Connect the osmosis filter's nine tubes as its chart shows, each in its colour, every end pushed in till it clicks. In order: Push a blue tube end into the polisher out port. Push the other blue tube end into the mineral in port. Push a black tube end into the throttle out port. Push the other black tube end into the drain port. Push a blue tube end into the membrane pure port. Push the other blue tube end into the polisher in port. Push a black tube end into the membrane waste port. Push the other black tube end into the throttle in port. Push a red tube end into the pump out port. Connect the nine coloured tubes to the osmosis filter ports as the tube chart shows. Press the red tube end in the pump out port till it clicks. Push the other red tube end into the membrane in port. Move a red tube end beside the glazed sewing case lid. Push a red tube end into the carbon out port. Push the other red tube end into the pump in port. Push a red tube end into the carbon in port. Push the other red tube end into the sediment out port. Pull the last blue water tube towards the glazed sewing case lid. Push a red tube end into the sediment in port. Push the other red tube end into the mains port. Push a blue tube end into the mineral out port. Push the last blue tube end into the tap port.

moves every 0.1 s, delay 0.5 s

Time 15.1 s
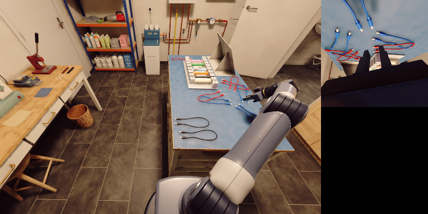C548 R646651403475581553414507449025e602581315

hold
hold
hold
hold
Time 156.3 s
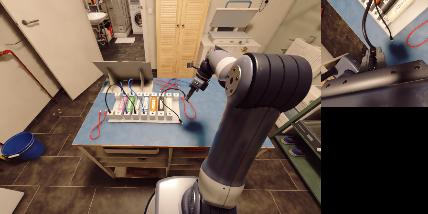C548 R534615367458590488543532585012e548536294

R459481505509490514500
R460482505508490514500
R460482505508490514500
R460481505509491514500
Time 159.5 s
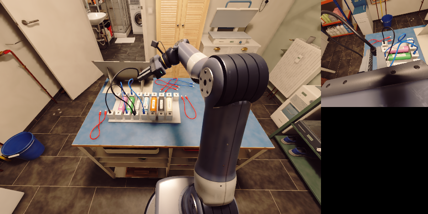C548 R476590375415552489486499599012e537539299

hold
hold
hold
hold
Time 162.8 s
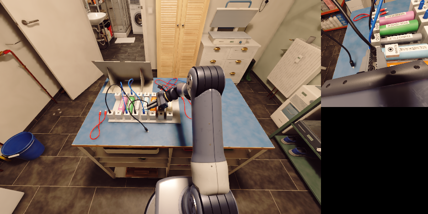C548 R482649381415552489486499599012e537560327

R494501508
R491502513
R489503517
R489505517
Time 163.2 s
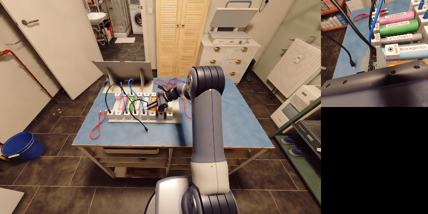C548 R482649381415552489486499599012e537560327

R491505514
R495504508
R498504502
hold
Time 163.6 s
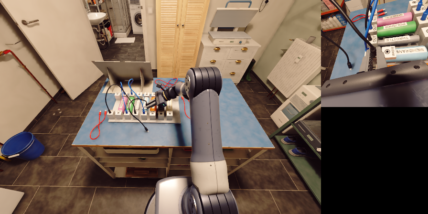C548 R479650384415552488486499599012e536562329

R501500499
hold
hold
hold
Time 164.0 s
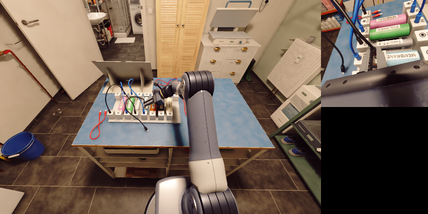C548 R475653390415552488486499599012e534568332

R500501499500500499500
R500504499
R501505499
R501505499
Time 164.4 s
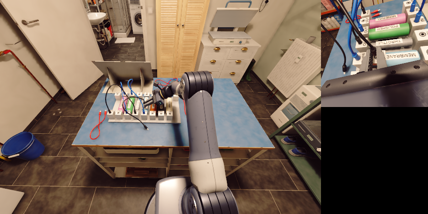C548 R475653391415552489486499599012e534568333

R500506498
R500506498
R500506499
R500507499
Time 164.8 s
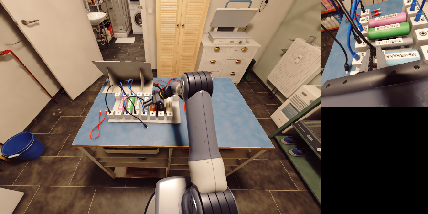C548 R475654391416553488486499599012e534568333

R500509499
R500511499
R500511498
R500513498
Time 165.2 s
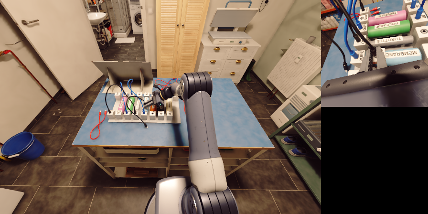C548 R475656391415552489486499599012e533570334

R500515498
R500500500500500499500
R500500499500500498500
hold
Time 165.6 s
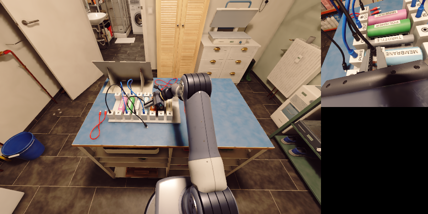C548 R475657391415551488486499599012e534571335

hold
hold
hold
R500500499501500499512
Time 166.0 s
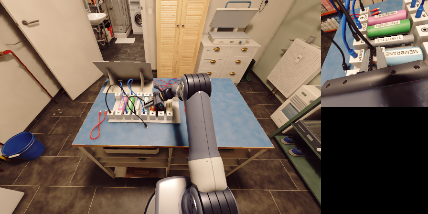C548 R475657391414551488486499599012e534571335

hold
R500501498
hold
R502500499
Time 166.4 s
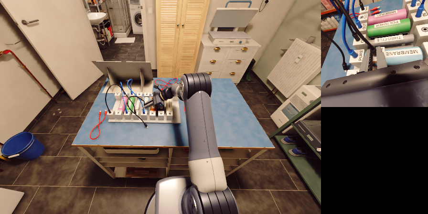C548 R475657391415552488486499599012e534571335

R505498500
R510495500
R517489501
R522486502
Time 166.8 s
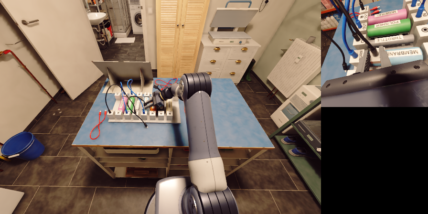C548 R475657391415552488486499599024e533570334

R526485502
R526487502500500499500
R521490502
R513494500500500500500
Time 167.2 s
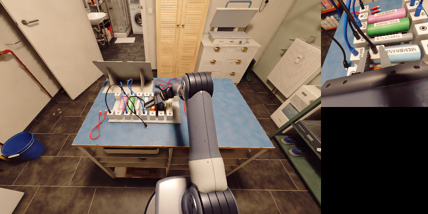C548 R478656391416552489486499599024e535570334

R506497499
R502499499
hold
hold
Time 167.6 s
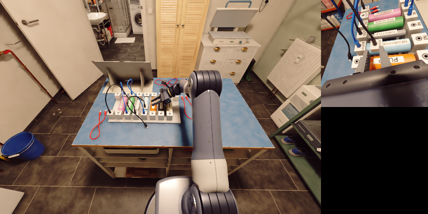C548 R488650393416553489486499599024e540567332

R500494497500501499500
R499489495500502498500
R497483489499504496500
R496481483498506494500
R494484474498509491500
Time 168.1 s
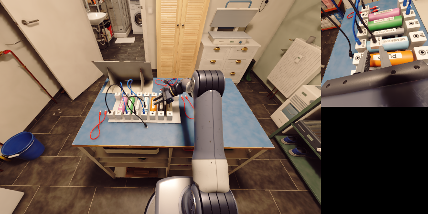C548 R491650393416553489486499599024e542566332

R494492469498511489500
R494499468497512489500
R496506470497512488500
R496510473497512488500
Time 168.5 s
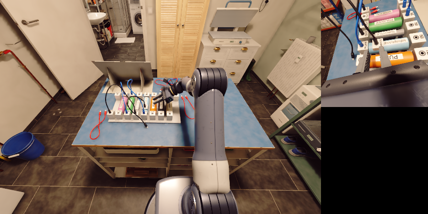C548 R490646391417556491490500599024e541561328

R497511477497512488500
R499512480496512488500
R499513481497512488500
R499515482497512487500
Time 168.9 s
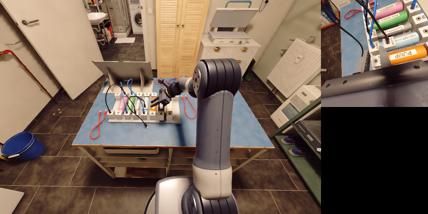C548 R488642379426567501506504600024e538547314

R499516483497512488500
R498519485497512489500
R496521487498511489500
R494521490498509491500
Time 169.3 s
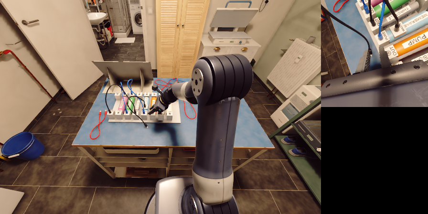C548 R486647369441580510525506597024e534541303

R494520493499507493500
R496516497499505496500
R498510499500502498500
R499504499
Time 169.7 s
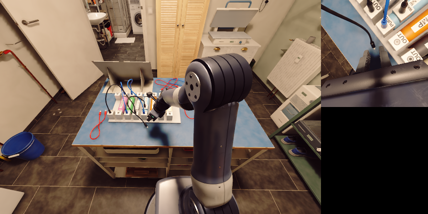C548 R485654361459590516543504590024e529539298

hold
hold
hold
R499504503
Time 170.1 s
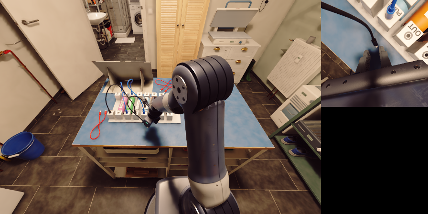C548 R483663358470594518553500585024e523541300

R497508506501500501500
R494511507
R492512507501500501500
R493510506
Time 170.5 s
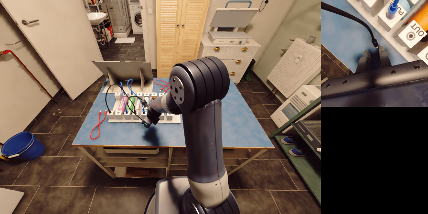C548 R482664358471594518553500585024e522542301

R496507503
R498502501
hold
hold
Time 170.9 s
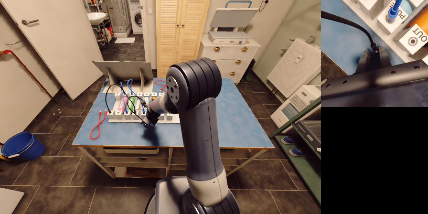C548 R480668361470594519553499585024e521544304

R501500499500500500475
hold
hold
hold
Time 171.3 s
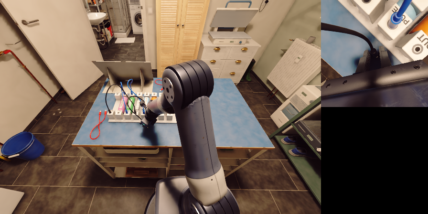C548 R478671362470593519553499585024e519547307

hold
hold
hold
hold
R501495499
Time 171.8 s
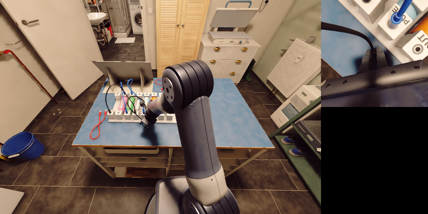C548 R478671362470593519553499585013e518547307

R501490499
R502483499500499501500
R503476500
R506469502501498503500
R509465506502496505500
R512465512502494508500
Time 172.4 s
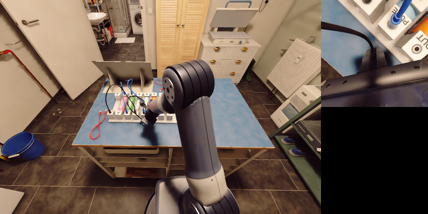C548 R478670362470593520553499585012e519546307

R514468518503493510500
R515475524504491512500
R514480529505490514500
R509486533505490514500
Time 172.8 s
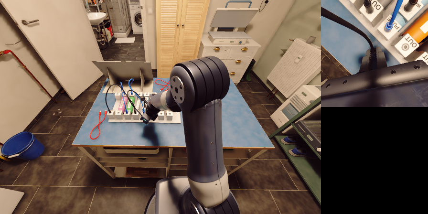C548 R480659363466592520551500586012e523542301

R503490537506490513500
R493492540506491513500
R485494540505492513500
R477496540504492511500
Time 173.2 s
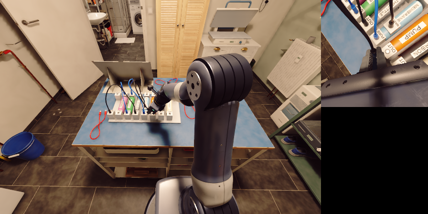C548 R485646372450585519540503592012e531539299

R471499539504493509500
R468503535503495508500
R469506531503496507500
R474509524502497506500
